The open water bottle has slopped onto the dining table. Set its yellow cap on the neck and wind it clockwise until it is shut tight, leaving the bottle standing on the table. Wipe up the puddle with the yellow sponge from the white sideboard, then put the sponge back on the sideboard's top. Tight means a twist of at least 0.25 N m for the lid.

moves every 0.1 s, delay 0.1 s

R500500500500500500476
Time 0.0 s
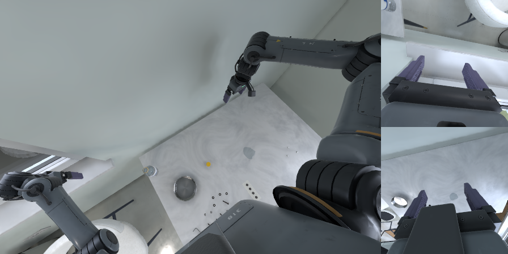C568 R559657356500600500584500554094e613560316 L355674249500600500416500446094e424639197 E467569

R499502497500497500500 L504500500501500500500
R498506493500493500500 L511501500502500501500
R497513485500485500500 L523503499504500503500
R494520476500476500500 L535504498506501504500
R492525470500470500500 L545505498507501504500
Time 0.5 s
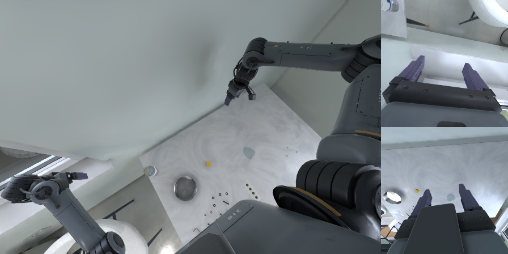C568 R557663350500600500570500572070e614562316 L365675248496600506415500447094e432644191 E467569

R490527467500466500500e500514501 L549505498508501504500
R490528466500464500500e499517501 L551505499509501505500e524512485
R491529465500464500500 L552505498509501505500e548509472
R489529465500464501500 L552505498508501506500e561507474
R492529465500465500500 L555506498508500505500
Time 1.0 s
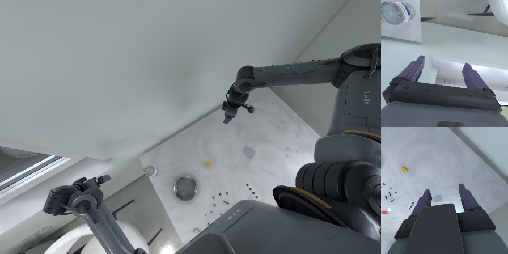C568 R552679331500600500509500600070e611568317 L393678247487597523414500448094e458651175 E467569

R490529465500465500500e489517505 L552505499509501505500
R489529465500464500500e489519505 L551505499509501505500
R491528466500464500500 L552505499509501504500
R490528466500465501500e484519505 L536503499506501503500
R493520476500474501500e491518501 L515501500
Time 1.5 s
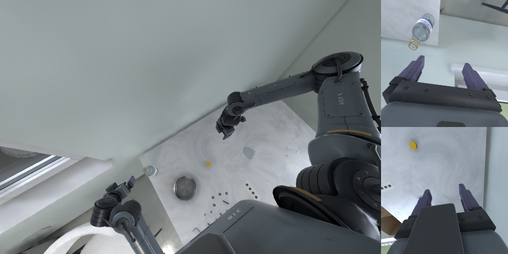C568 R546695312500600500444500583070e603579321 L420680246480591537414501450094e490645165 E467569

R495509489e498510499
R498501499500498500500e500502500 L499499501500500500500
R501499501 L501500501
hold
R500502498500499500500 L501498502500500502500
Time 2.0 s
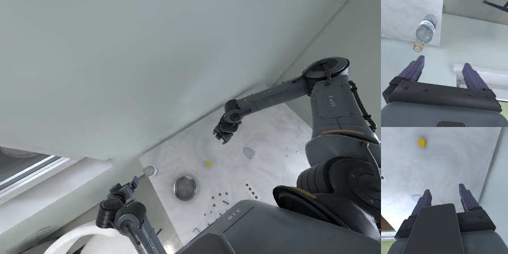C568 R545697309500600500435500576070e602581321 L420680246479590537414501450094e490645163 E467569

R499504496500496500500 L505497503500499504500
R497507491500490500500 L510500500499499507500
R496511486500485500500 L514502500500500508500e460498467
R494516481500480500500 L515507499503502508500e508490477
R496519479500476500500e487518501 L519512500506503507500e534483472
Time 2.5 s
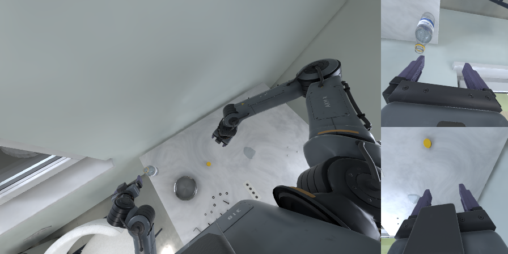C568 R543702303500600500420500560070e598585322 L426681247468586539414491450094e475644147 E467569

R495521474500473500500e488522499 L517518497509504506500e529477463
R492521473500473500500 L516522497512506505500e517475460
R491520475500473500500 L518526497515508504500e503476462
R493520476500473500500e486523496 L519529498517509503500e493479467
R493521475500473500500 L518531497518509502500e488485476
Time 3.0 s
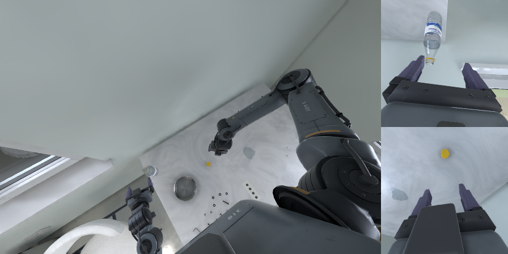C568 R539714289500600500401500512070e589596321 L435694245466571561410494458094e481633129 E467569

R494521474500473500500 L518531497517509502500e486491484
R493518479500477500500e483517496 L516528499516509503500
R495514483500481500500e492517493 L515524500515508503500
R497510487500486500500e497513494 L513518501511507502500
R498506492500491500500 L509512501507505501500
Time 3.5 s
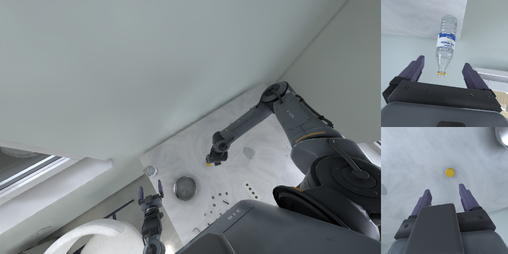C569 R536723278501600500404501471070e581606318 L444708245475550583404500471094e475631125 E467569

R498503497 L505506502504503501500
R499501499500499500500
L501501500
hold
hold
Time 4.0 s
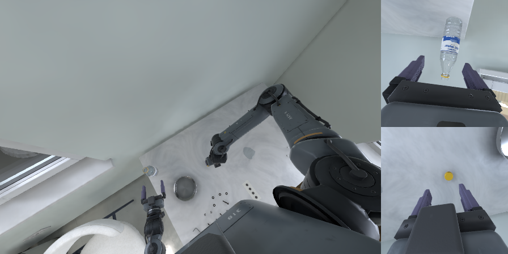C568 R536724277501600500405501468070e580607318 L445710245477547585403500474094e474632126 E467569

R500501501500500500488 L499500501
R499504500 L497503503
R498508499 L494508506
R496516498 L488515512
R494523498 L485520518
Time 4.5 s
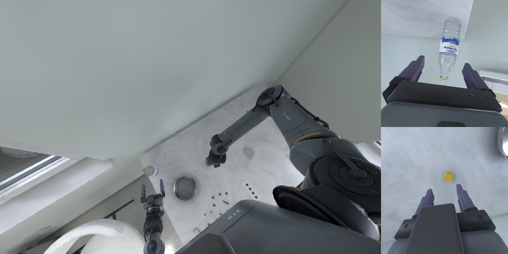C568 R535728277501600500405501468058e579609317 L443713248477547585403500474094e473635130 E467569

R493525497 L485517522
R494525498 L488513524
R497522498 L491510525
R498519499 L493508526
R499518500 L493507525
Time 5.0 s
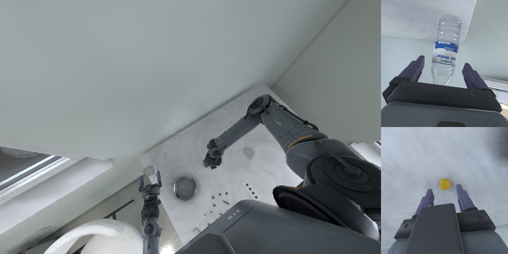C568 R532741276501600500405501468058e573617312 L437721261477546585404500474094e469643143 E467569

R500517500 L493506523
R500511500 L495504517
R500506500 L498503511
R500503500 L499502504
hold
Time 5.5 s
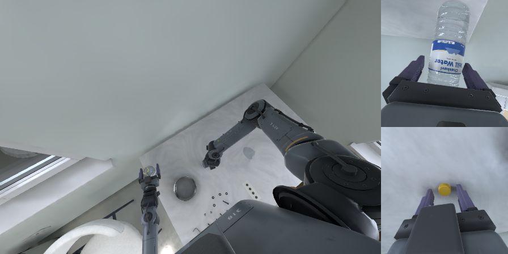C568 R532747276501600500405501468058e571620310 L434723270477547585404500474094e467646151 E467569

hold
hold
R500500500500500500460 L500500500500500500460
R500500500500500500460 L500500500500500500460
R500500500500500500460 L500500500500500500460
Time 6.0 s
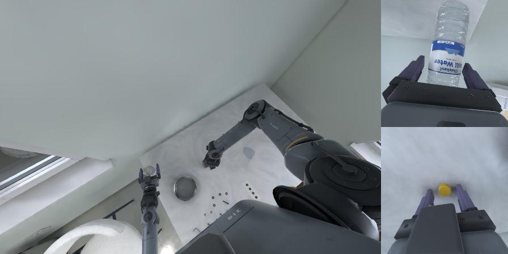C568 R532747276501600500405501468058e571620310 L434723270477547585404500474094e467646150 E467569

hold
R500500500500500500460
R500500500500500500460 L500500500500500500460
L500500500500500500460
L500500500500500500490
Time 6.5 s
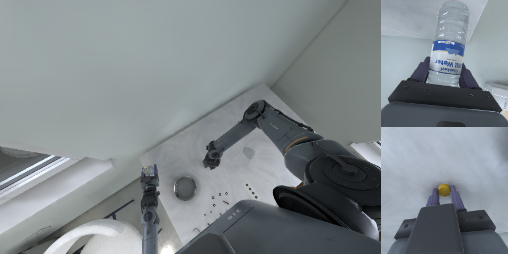C568 R532747276501600500405501468030e571620310 L434723270477547585403500474065e467646151 E467569

L500500500500500500490
L500500500500500500490
hold
hold
hold
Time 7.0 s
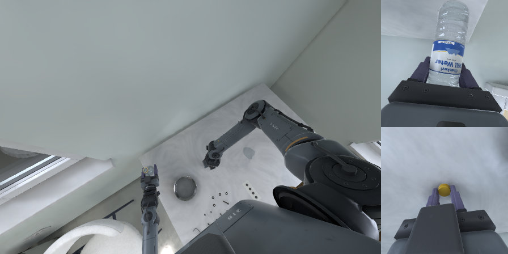C568 R532747276501600500405501468030e571620310 L434723270477547585403500474064e467646151 E467569

hold
hold
R500493500
R498485500500499500500e501491508
R489476499500491500500e492486511
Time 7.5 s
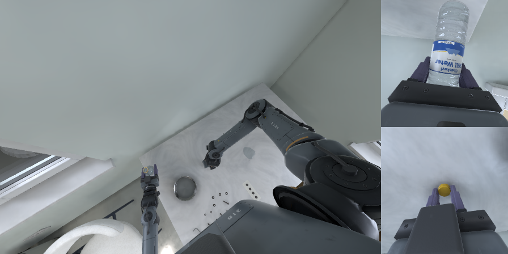C568 R532743276500600500406500467030e572618312 L434723270477547585403500474064e467646150 E467569

R478469497500481500500
R466467496500472500500
R461467495500467500500
R458466494500465499500
R458466495500465499500
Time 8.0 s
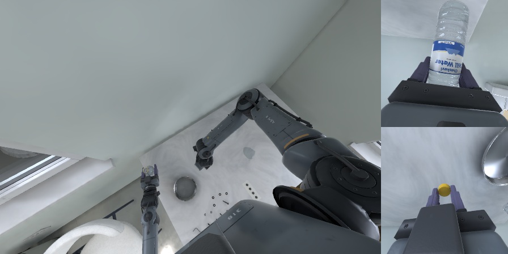C568 R514725273500600500435500424030e555609317 L434723270477547585404500474064e467646151 E467569

R458466495500465500500e454475502
R459466495500465500500
R459466495500465499500
R458466495500465499500
R458466495500465500500
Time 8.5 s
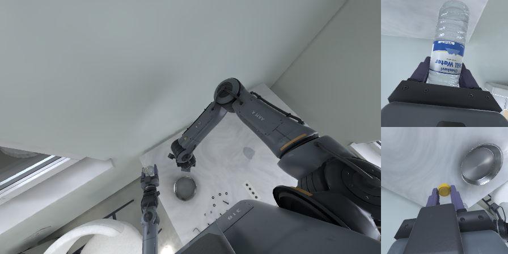C568 R491706271500600501498501400030e531594316 L434723270477547585403500474064e467646151 E467569

R458467495500465500500
R457468495500465500500
R456470495500465500500
R454474494500464500500
R452480494500463499500
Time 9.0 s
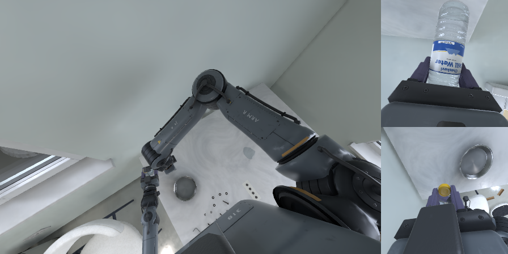C568 R466689268500600501562501422030e513579308 L434723270477547585403500474064e467646151 E467569

R449489494500463500500
R448497493500465501500e473505469
R452503494500468500500e479515469
R460506495500473500500e479514468
R472505497500482501500e486510477
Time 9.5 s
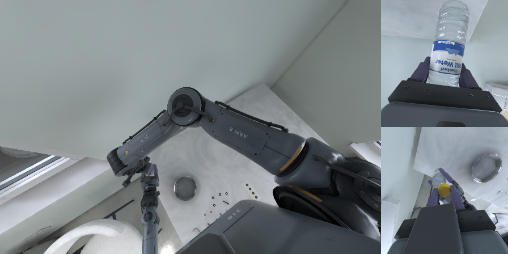C568 R440687265500600500596500473030e497580291 L434723270477547585403500474064e467646150 E467569

R484503498500490501500e492508486
R493501500500495500500e498504494
hold
hold
hold
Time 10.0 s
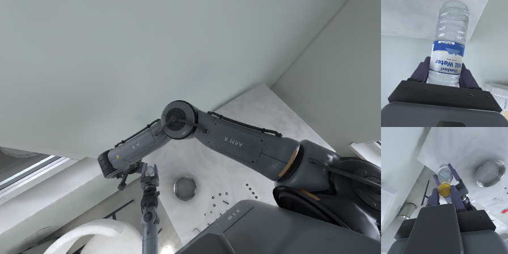C568 R436688265500600500599500483030e495582287 L434723270477546585403500474064e467646150 E467569

hold
hold
hold
R501505496
R502510493
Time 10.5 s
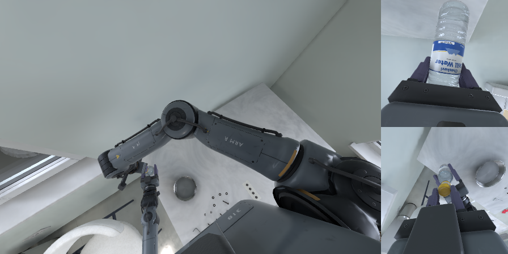C568 R436689264500600500599500483030e495583287 L434723270477547585403500474064e467646150 E467569

R502511494
R501510498e502511498
R500509499e503512498
R500507500e502509498
hold
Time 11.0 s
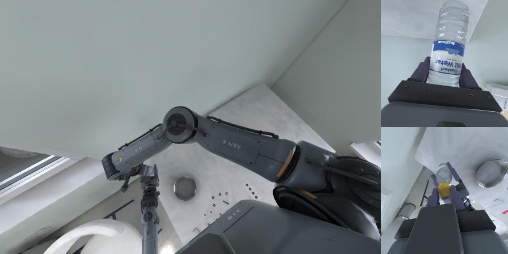C568 R436694263500600500599500483030e496588285 L434723270477547585403500474064e467646150 E467569

R501504500
hold
L499500500
hold
R500501500
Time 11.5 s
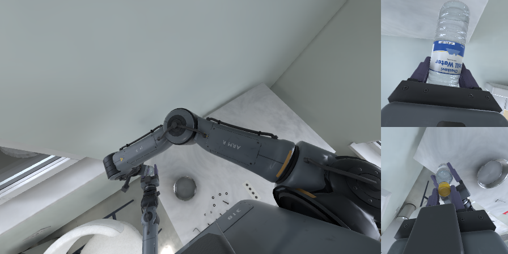C568 R436695263500600500599500483030e496588285 L434723270477547585403500474064e467646150 E467569

R500502500500502500500e503507501
R500502500500512500500e505513501
R501502500500525500500
R501502501500537500500
R501502500500546500500
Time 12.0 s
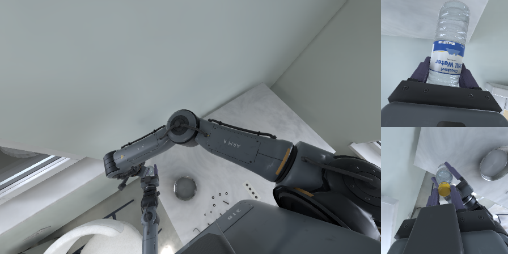C568 R436695263500600500587500450030e498593285 L434723270477546586403500474064e467646150 E467569

R501502500500550500500
R502502500500550500500
R502502500500550500500
R502502500500550500500
R501502499500551500500
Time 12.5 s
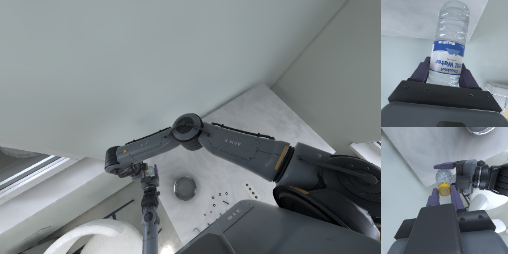C568 R436695263499600500511500401030e501600285 L435723269477546586403499474064e467646150 E467569

R501502499500551499500
R502502499500550499500
R502502498500550500500
R502502498499551500500
R501502498499551499500
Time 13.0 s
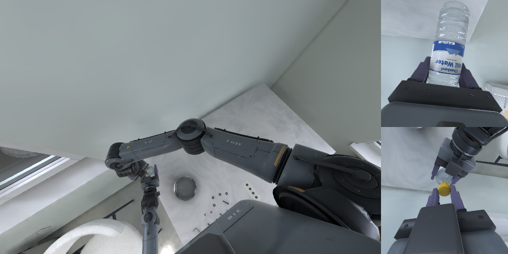C568 R436695263499600500424500435030e503606283 L435723269477546586403500474064e467646150 E467569

R501502498499550499500
R501502498500550500500
R501502497499550500500
R501502498499550500500
R500502498499550499500
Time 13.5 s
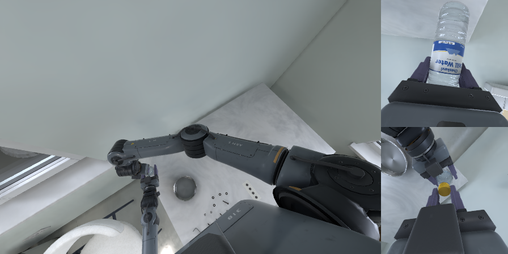C568 R436695263499600501403499524030e505611281 L434723269477546586403501474064e467646150 E467569

R500502497499550500500
R500502497499551500500
R500502497499551500500
R500502498499550500500
R500502498499549500500
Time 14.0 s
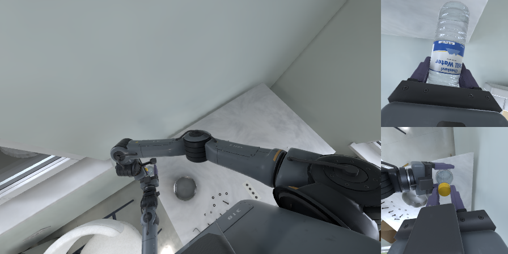C568 R436695263500600501464499593030e507616277 L434723269477547585404501474064e467646150 E467569

R499502498499544500500
R499502498499537500500
R499502499499529500500
R500502499499522500500
R499502499499513500500
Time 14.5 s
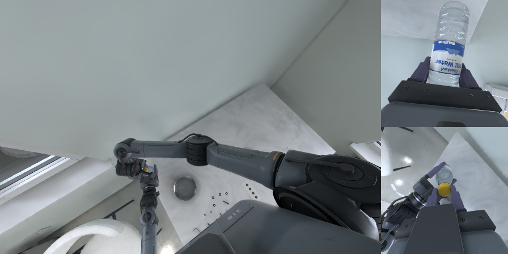C568 R436695263500600500523500597031e508619275 L434723269479547586403501475064e466646150 E467569

R499502499
hold
hold
R499502499500503501534 L499500502500498501530
hold
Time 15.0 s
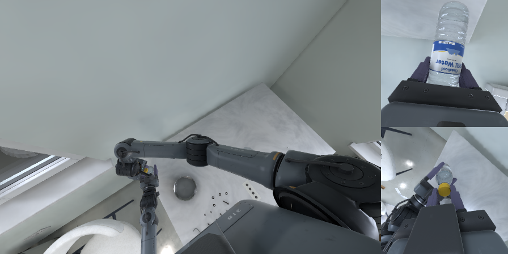C568 R436695263500600500526500597030e508619275 L434723269479547586403500475064e466646150 E467569

hold
R499502499499503500500
L501500501
L501500499500499500500
hold
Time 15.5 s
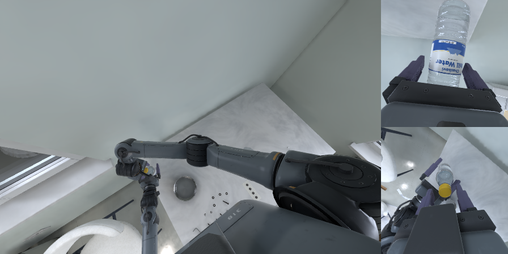C568 R436696262500600500528500596064e508620274 L434723270477547585403500474094e467646150 E467569

hold
R500496500e498494505 L501499497
R498490499500500501500e492481516 L503497491
R499481501e487463530 L505494481
R505471503e488453537 L508490469
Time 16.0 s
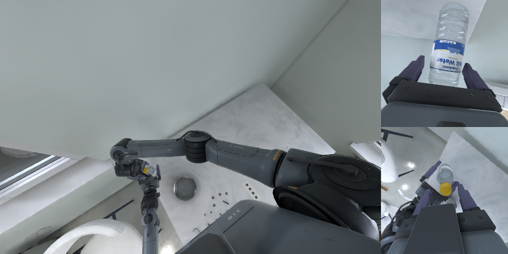C568 R435691262498600500529500596064e506611281 L435721265477547585404500474094e468645146 E467569

R518469508e499458540 L511487459
R534478513e515473543 L510485453498502501500
R545487518e526480545 L505485452494505504500
R548493519e530479543 L495486455490508508500
R548496519500500499530e530474539 L486487461486511511500
